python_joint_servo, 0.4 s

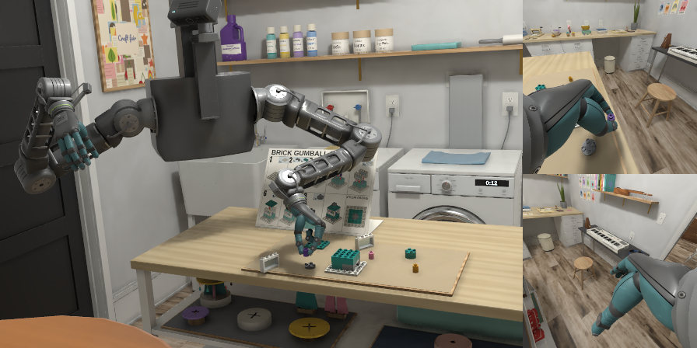R joints -12 60 52 135 83 -94 48, 380 -383 393, 11 41 -91, 97 -26 0, 96, tips 15 -12 123, 21 106 124, 4 106 125, -13 107 122. L joints 49 53 -85 125 6 -79 138, 484 154 81, 37 -38 -85, -72 -70 0, 2, tips 15 -36 124, 16 -61 125, 7 -44 66, -10 -41 58. Torso joints 438. Base. Camera 1935 -416 645, -93 29 -21, 31 95 -7
right.servo_j([-0.213, 1.050, 0.901, 2.363, 1.442, -1.632, 0.841])
right.gripper.move(0.096)
right.move_thumb(0.015, -0.012, 0.123)
right.move_index(0.021, 0.106, 0.124)
right.move_middle(0.004, 0.106, 0.125)
right.move_ring(-0.013, 0.107, 0.122)
left.servo_j([0.862, 0.925, -1.489, 2.180, 0.104, -1.376, 2.403])
left.gripper.move(0.002)
left.move_thumb(0.015, -0.036, 0.124)
left.move_index(0.016, -0.061, 0.125)
left.move_middle(0.007, -0.044, 0.066)
left.move_ring(-0.010, -0.041, 0.058)
torso.move(0.438)
base.move(0.000, 0.000, 0.000)

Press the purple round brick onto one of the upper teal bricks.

right.servo_j([-0.214, 1.051, 0.901, 2.362, 1.442, -1.633, 0.841])
left.servo_j([0.918, 1.307, -1.491, 2.193, 0.246, -0.797, 2.105])
left.gripper.move(0.000)
left.move_thumb(0.016, -0.049, 0.120)
left.move_index(0.017, -0.048, 0.121)
left.move_middle(0.007, -0.045, 0.064)
left.move_ring(-0.010, -0.042, 0.057)
